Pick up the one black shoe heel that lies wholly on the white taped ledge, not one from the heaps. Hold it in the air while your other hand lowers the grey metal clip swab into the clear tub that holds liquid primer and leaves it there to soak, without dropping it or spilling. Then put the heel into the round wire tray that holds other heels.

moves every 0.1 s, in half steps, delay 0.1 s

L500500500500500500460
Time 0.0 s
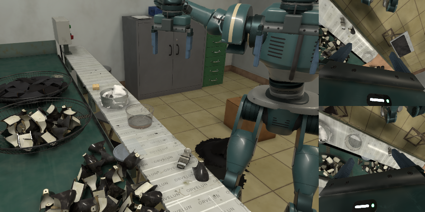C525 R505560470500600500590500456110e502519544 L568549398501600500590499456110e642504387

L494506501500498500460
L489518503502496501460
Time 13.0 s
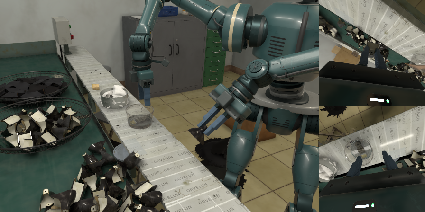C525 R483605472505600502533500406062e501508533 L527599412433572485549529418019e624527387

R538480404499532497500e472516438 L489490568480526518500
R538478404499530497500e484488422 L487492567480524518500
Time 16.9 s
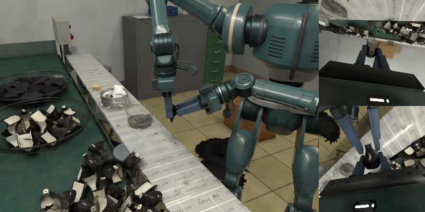C525 R504599437510599500499500400038e496504502 L510596439409542503497500400030e623572394

R461504499 L531486500
R438506502499500502500 L547476501
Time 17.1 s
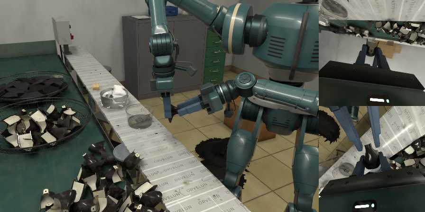C525 R502599438510599500499500400038e495505502 L512596438409542503497500400030e624572393

R419510509498502508500 L557472500500498500530
R409512519496506514500 L558472501
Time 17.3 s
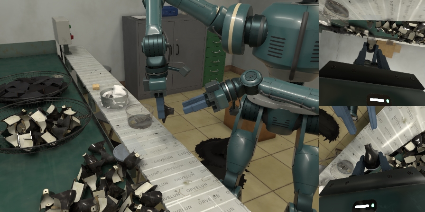C525 R495600438510600500499500400038e494507503 L517593438409542503497500400030e627572391

R403514527495506520500 L551476501
R400514532494506522500 L536484499
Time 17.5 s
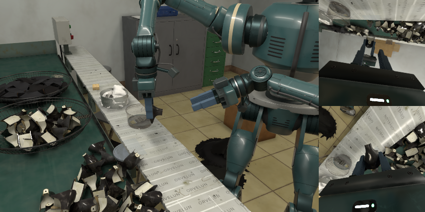C525 R485601440505600498497499400038e494509506 L523590438409542502497500400043e631571388

R402516534494508522500 L519492500
R402516534494508522500 L506496501
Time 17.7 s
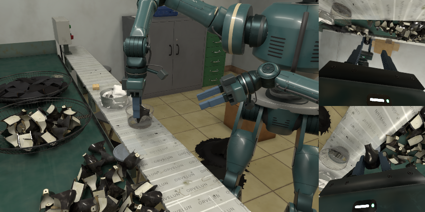C525 R475603444497600496495496400038e493511510 L528588438409542502498500400060e634570386

R400516532494508522500
R402514534494508522500 L500500500
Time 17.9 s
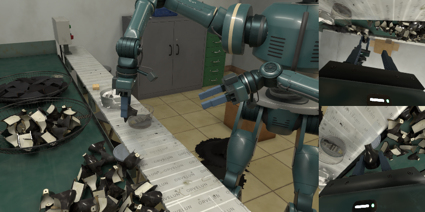C525 R464605448489599494492493401038e493513513 L529588438409542502498500400060e634570386

R402514534494508522500
R402514534495508523500
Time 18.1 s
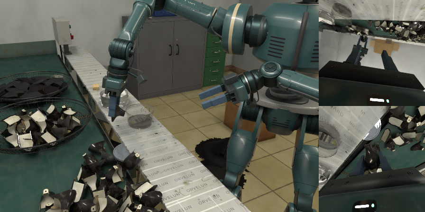C525 R454606452481598493490491401038e492515516 L529588438409542502498500400060e634570386

R401514535495508523500
R402514534494508522500
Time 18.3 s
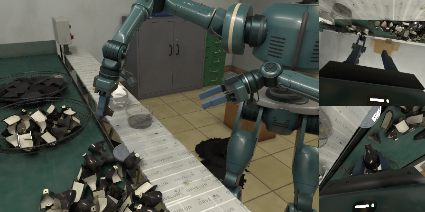C525 R443608457473596492488488401038e492517517 L529588438409542502497500400060e634570386

R407514532494508522500
R417512529495508520500
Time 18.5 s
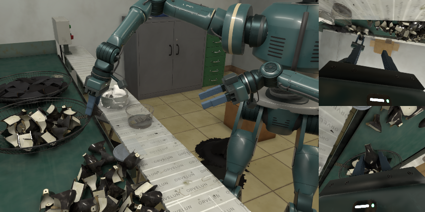C525 R432610461465593491486485402038e491520518 L529588438409542502497500400060e634570386

R433508522495506516500
R454504514495504511500
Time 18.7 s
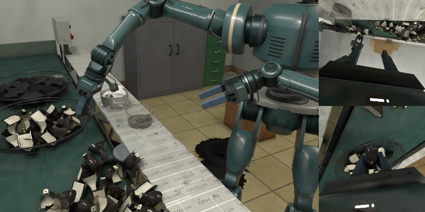C525 R423611465458590490485482403038e490522517 L529588438409542502497500400060e634570386

R471502508
hold
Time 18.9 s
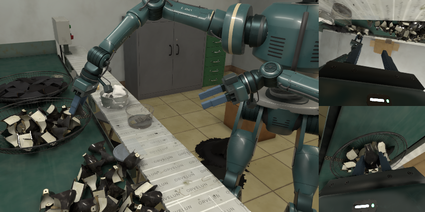C525 R418612466454588490484480403038e490524517 L529588438409542502498500400060e634570386

hold
hold
